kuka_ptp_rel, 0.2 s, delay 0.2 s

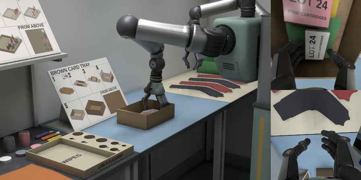R joints 120 35 -122 100 -73 22 -42, 550 -223 165, 0 0 -100, -98 -22 -1, 31, tips 0 -25 145, 23 23 147, 0 24 146, -23 24 147. L joints 110 49 -127 132 -68 -7 -1, 392 254 34, 4 6 -100, 98 18 5, 65, tips 0 42 145, 23 -41 146, 0 -41 147, -23 -41 146. Torso joints 684. Base. Camera -1010 1658 646, 71 -65 -25, -68 -74 -1

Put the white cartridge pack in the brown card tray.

R: GRIP(40.2)
R: SET_thumb({thumb_x 0.0, thumb_y -0.8, thumb_z 0.1})
R: SET_index({index_x 0.0, index_y 2.5, index_z 0.0})
R: SET_middle({middle_x 0.0, middle_y 2.4, middle_z 0.1})
R: SET_ring({ring_x 0.0, ring_y 2.4, ring_z 0.0})
L: PTP_REL {A1 1.58, A2 0.71, A3 0.77, A4 0.85, A5 -1.18, A6 1.66, A7 0.26}
L: GRIP(66.8)
L: SET_index({index_x 0.0, index_y 1.5, index_z 0.0})
